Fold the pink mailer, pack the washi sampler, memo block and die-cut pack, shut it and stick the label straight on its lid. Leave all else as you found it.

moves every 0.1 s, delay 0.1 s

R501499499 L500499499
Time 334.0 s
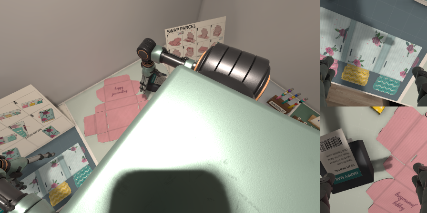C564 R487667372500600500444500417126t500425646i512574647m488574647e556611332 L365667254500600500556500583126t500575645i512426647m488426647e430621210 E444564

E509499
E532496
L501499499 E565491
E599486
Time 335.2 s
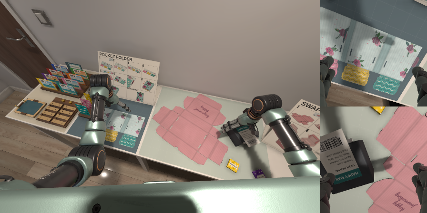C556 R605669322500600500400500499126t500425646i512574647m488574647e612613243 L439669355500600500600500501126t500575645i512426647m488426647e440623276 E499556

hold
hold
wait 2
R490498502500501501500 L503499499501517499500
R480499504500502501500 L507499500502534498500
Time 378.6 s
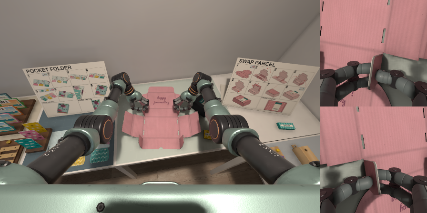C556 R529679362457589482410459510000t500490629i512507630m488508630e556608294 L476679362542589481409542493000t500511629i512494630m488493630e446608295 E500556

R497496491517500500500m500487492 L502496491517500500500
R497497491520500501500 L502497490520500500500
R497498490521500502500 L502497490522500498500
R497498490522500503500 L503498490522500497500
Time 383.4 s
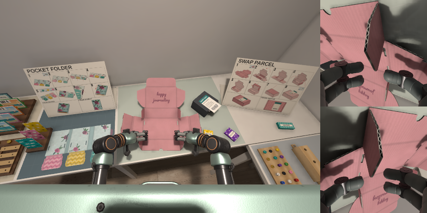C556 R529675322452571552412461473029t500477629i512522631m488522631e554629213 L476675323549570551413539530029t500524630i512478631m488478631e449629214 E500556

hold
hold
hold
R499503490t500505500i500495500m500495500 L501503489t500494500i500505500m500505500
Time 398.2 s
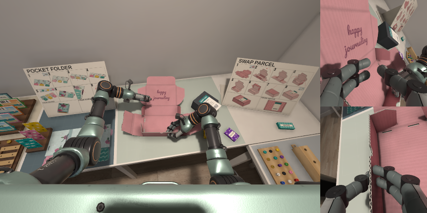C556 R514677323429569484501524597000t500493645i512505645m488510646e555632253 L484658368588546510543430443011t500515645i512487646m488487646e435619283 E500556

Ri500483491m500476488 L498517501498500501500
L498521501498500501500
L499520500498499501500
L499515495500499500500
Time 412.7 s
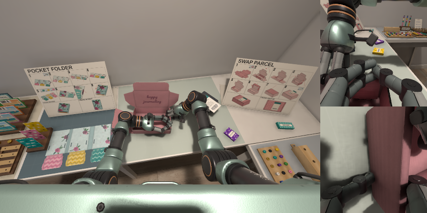C556 R517686352449586501414449501003t500494640i512514646m488515645e550625273 L513668333598521499499501400000t500506644i512496646m488499644e451631258 E500556

Rt500513495 L499515498
hold
L499515497m500497502
hold
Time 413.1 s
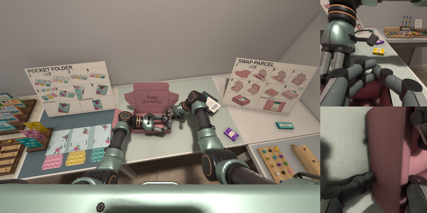C556 R517686352449586501414449501003t500495640i512514646m488515645e550625273 L513668333598520500499501400000t500506644i512497646m488499644e451630259 E500556

L499513497
R497504499499500498500 L499507497t500500499m500497502
R496501499499500496500 L499498497
L499488498
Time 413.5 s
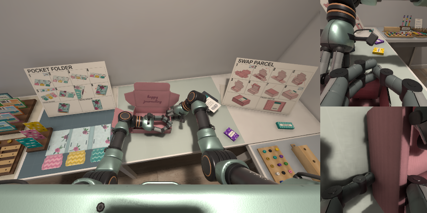C556 R517686351451587501413451501003t500494640i512514646m488515645e550625273 L513668332598521500499501400000t500506644i512497646m488498645e450631258 E500556

R498501498 L499479499502500502500
R508501496 L491480500511499506500t500502501i500498500m500496501
R517501494 L481486501521498511500t500507501i500493501m500492501
R524502493 L475491502527498515500t500510502i500491501m500489501
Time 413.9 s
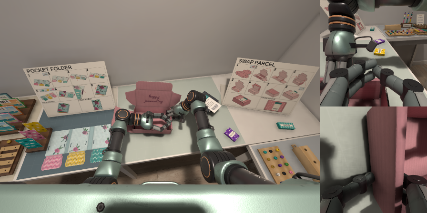C556 R518685350452588501412452502003t500494641i512514646m488515645e549625271 L511662331596528503500510400000t500507644i512497646m488495646e451631252 E500556

R526502493500501500500 L476492503528498516500t500508501i500492501
R526502494 L476492503528497515500t500504501
R522502495 L476492503528497515500m500498500
R513502496 L477493503527497515500
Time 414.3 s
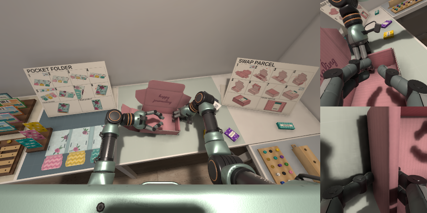C556 R527685348452588501412452502003t500494642i512514646m488514645e555627268 L500659334588543521497548412011t500515645i512488647m488486647e448633243 E500556

R506502498 L477493503527497515500t500499500m500501500
L476494503528498515500
L475495503528498515500
L473495504525501514500t500499500m500501500
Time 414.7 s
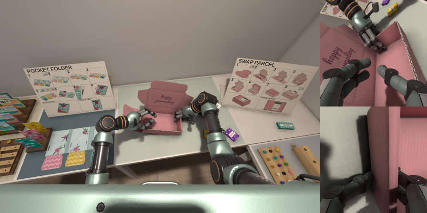C556 R530685348452588501412452502003t500494642i512514646m488514645e558627268 L490656336577548542486577437011t500515645i512488647m488486647e446633233 E500556

L468496506521505514500
L460499510513513512500
L452501512506520510500
L448501514502524510500
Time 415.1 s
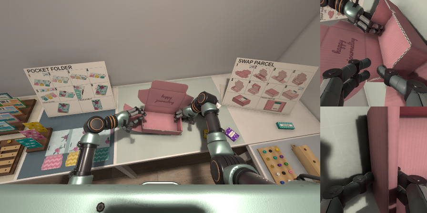C556 R529685348452588501412452502003t500494642i512514646m488514645e558627268 L475655340574550546465586462010t500514645i512488647m488487647e431633232 E500556

L446501514501525510500
Ri500477488 L448501513501525510500
L450502513502525511500
R502502499 L452505513502525511500
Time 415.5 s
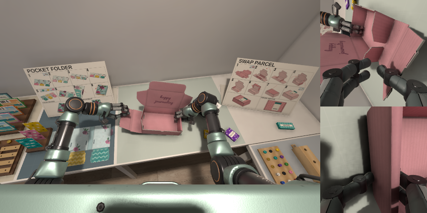C556 R530685348452588501412452502003t500494642i512514646m488514645e558627268 L453656345578560519443580481010t500514645i512488647m488487647e410626251 E500556

L456511512502524511500
L468525508501517508500
L483539504500508504500
L495544500
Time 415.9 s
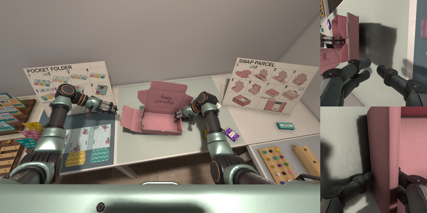C556 R530685348452588501412452502003t500494642i512514645m488514645e558627267 L436664349573569499431573501010t500514645i512488647m488487647e407619270 E500556

L500539500
L502532499
L501524499
L501513499
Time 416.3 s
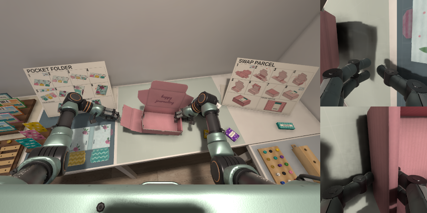C556 R530685348452588501412452502003t500494642i512513645m488514645e558627267 L436680349572569499431572501010t500514645i512488647m488487647e412618275 E500556

hold
hold
hold
hold
L501499500
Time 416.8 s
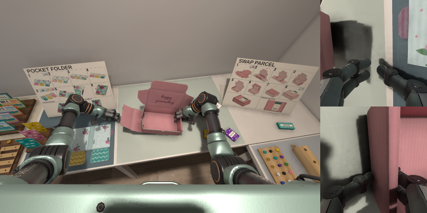C556 R530685348452588501412452502003t500494642i512513645m488514645e558627268 L436682349572569499431572501010t500514645i512488647m488487647e413618275 E500556

Rt500513494
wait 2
R488503501500500498500
R474504504500500496500
R464505506499499498500
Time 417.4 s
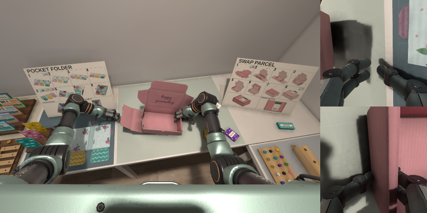C556 R529685348453588501412453502003t500493642i512513645m488514645e557627268 L436682349572569499431572501010t500514645i512488647m488487647e412618276 E500556

R465506505497499501500
R477507503494499502500
R489509500491499500500 L501499500
R497509499490499494500
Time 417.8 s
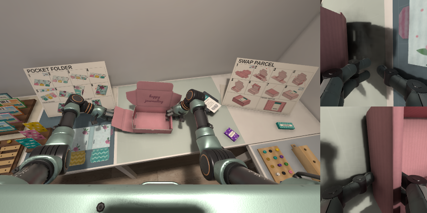C556 R517686351454589498411454503003t500494641i512513645m488514645e549624274 L436682349572569499431572501010t500514645i512488647m488487647e413618276 E500556

R497510498490499488500t500517490i500480491m500482492
R496510498491499485500
R497511498493499487500
R498511497495499492500
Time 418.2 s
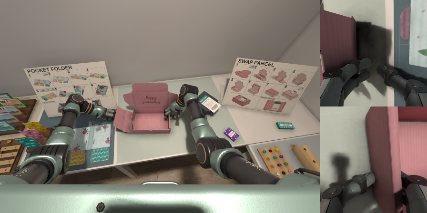C556 R516686352466593486406467506003t500495640i512514646m488515644e545618282 L436682349572569499431572501010t500514645i512488647m488487647e412618277 E500556

R499512497
hold
hold
R500508498499500499500
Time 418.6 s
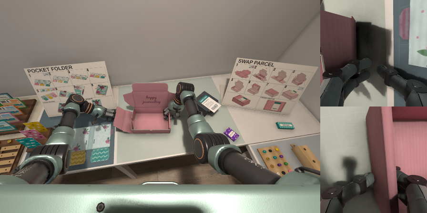C556 R516686352472595484404472506003t500494641i512514646m488515643e543616285 L436682350572569499431572501010t500514645i512488647m488487647e412618277 E500556

R500504499 L500498502t500504500i500495500m500496500
R499503499 L502488504t500510500i500489500m500490500
L505477506501499500500t500504500i500496500m500496500
R500503498499501500500 L511473505t500510500i500490500m500490500
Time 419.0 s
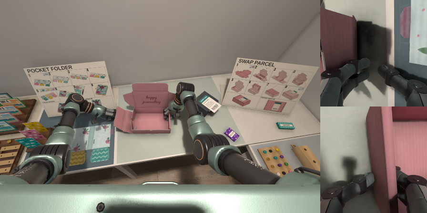C556 R516686352472595484404473506003t500494641i512514646m488515644e543617283 L436680350572569499431572501016t500517645i512484647m488484647e413618276 E500556

R500504498 L518474502500499501500t500503500i500496500m500496500
L525479500t500511500i500488500m500488500
L529484500500500502500i500490500
L531489500t500507500i500490500
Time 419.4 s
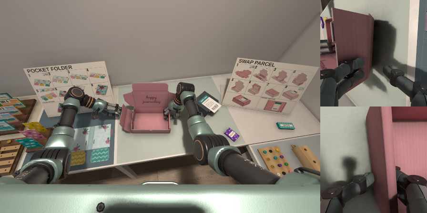C556 R516686352472595484404472506003t500494641i512514646m488515644e543617283 L443670351571570500430571500031t500525645i512477647m488476647e414620273 E500556

L532492500500500502500i500493500m500497500
L532498500500500503500t500503500i500492500m500496500
L533503500500500505500m500497500
L530511500500500506500i500494500m500498500
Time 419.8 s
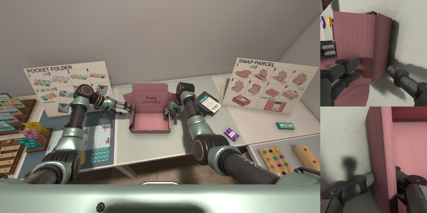C556 R516686352472595484404472506003t500494641i512514646m488515644e543617283 L455667351569573500427569500046t500532645i512468646m488469647e421624272 E500556

L525518500500500508500t500499500i500497500m500501500
L516522500500500509500t500495500i500505500m500503500
L509523500499500510500t500489498i500511499m500508499
L503518500499500508500t500492498i500509499m500506499
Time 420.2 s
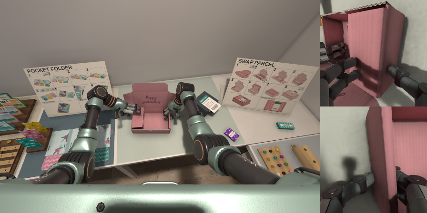C556 R516686352472595484404472506003t500494641i512514646m488515644e543617283 L465673351561579501421561501049t500533645i512464646m488469646e431626271 E500556

L502511500500500505500t500497499i500503499m500503499
L502508499500500504500m500502500
L501507499500500503500i500499500
L500507499500500502500t500497500i500502500m500503500
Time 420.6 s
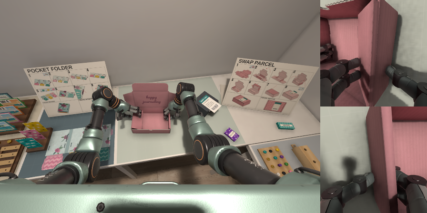C556 R516686352472595484404472506003t500494641i512514646m488515644e543617283 L465678351553585500415553501040t500528644i512471646m488472646e435626272 E500556

L499506499m500504500
L498505500
L497505500i500502500m500504499
L497504500t500498500i500502500m500505499
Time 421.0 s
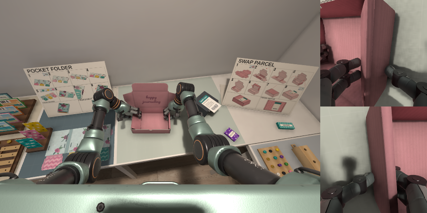C556 R516686352472595484404472506003t500494641i512514646m488515644e543617283 L464680351551586500414551501037t500526644i512472646m488473646e435626272 E500556

L496503499t500497500i500503500m500505499
L495502500t500496500i500504500m500506499
L495503500t500495499
L496504500t500494499i500506499m500507499
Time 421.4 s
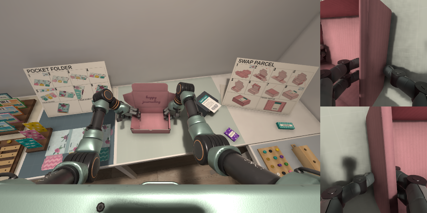C556 R516686352472595484404472506003t500494641i512514646m488515644e543617283 L463682351552586500414552501033t500524644i512473646m488474646e434626272 E500556

L496505499t500494499i500506499m500508499
L497506499t500494499i500507499m500509499
L497508499t500494499i500508499m500510499
L496508500t500495499i500510498m500512498
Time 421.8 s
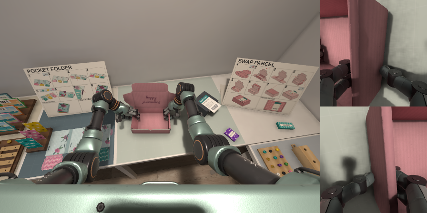C556 R516686352472595484404472506003t500494641i512514646m488515644e543617283 L462683351552586501414552501025t500518643i512476646m488476646e434626272 E500556

L496508500t500495499i500511498m500513497
Lt500495499i500512497m500514496
Lt500495499i500512497m500514496
Lt500495499i500512497m500514496
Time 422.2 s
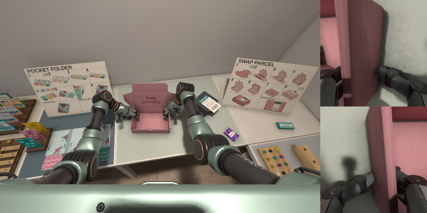C556 R516686352472595484404472506003t500494641i512514646m488515644e543617284 L461685352552586501414552501015t500512641i512480645m488480646e433626273 E500556

Lt500494499i500511497m500513496
Lt500493498i500511497m500513496
Lt500492498i500511497m500514496
Lt500492497i500512496m500515495
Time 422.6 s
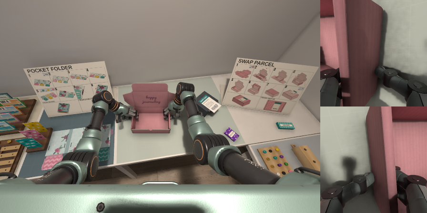C556 R516686352472595484404472506003t500494641i512514646m488515644e543617284 L461685352551586501414551501009t500510641i512483645m488484645e433626273 E500556

Lt500491497i500513496m500515495
Lt500490496i500513495m500516494
Lt500489495i500513495
Lt500488495i500514495m500516494
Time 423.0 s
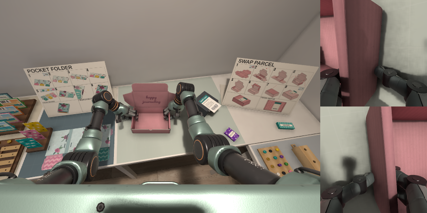C556 R516686352472595484404472506003t500494641i512514646m488515644e543617284 L461685352551586501414551501006t500509642i512486645m488486645e433626273 E500556

hold
Lt500487494m500517493
R500500500500500500500 Lt500486494i500515494m500518493
Lt500485493i500516494m500518492
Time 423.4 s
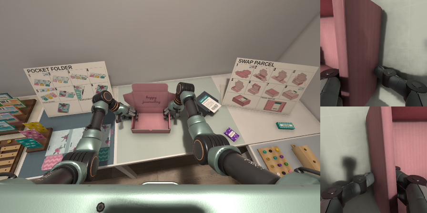C556 R516686352472595484404472506003t500494641i512514646m488515644e543617283 L461685352551586501414551501005t500509642i512486645m488487645e433626272 E500556

R500500500
Lt500484492i500517493m500520491
R500499500500500500500
Lt500483491i500519491m500521490
hold
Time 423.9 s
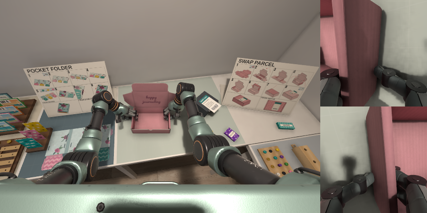C556 R516685352472595485404472506003t500494641i512514646m488514644e543617282 L461685351551586500414551501004t500508642i512486645m488486645e433626272 E500556

hold
Rt500516491i500482492m500484493
Rt500507497i500492497m500492498
Rt500499500i500501500m500501500
Rt500498500i500502500m500502500
R500500499t500497500i500503500m500503500
Rt500497500i500503500m500503500
Rt500486502i500510500m500510501
